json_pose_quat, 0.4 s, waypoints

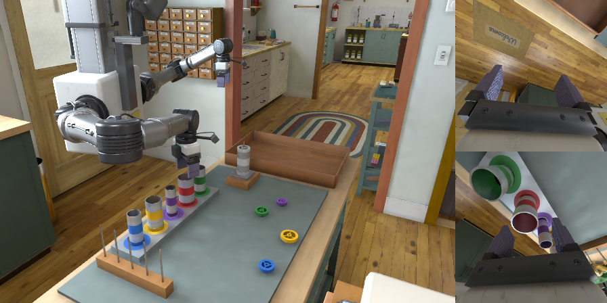R 375 -153 988, 0 0 -100, 73 -68 0, 69. L 345 517 1136, 0 0 -100, 0 -100 0, 94. Base. Camera 729 -1152 1513, -19 90 -40, 98 21 0
{"right": {"position": [0.375, -0.153, 0.988], "rotation": [0.001, 0.917, 0.400, 0.000], "gripper": 0.069}, "left": {"position": [0.345, 0.517, 1.136], "rotation": [0.000, 1.000, 0.000, 0.000], "gripper": 0.094}, "base": [0.000, 0.000, 0.000]}

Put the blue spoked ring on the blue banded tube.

{"right": {"position": [0.485, -0.242, 0.987], "gripper": 0.062}, "left": {"position": [0.345, 0.517, 1.135]}}
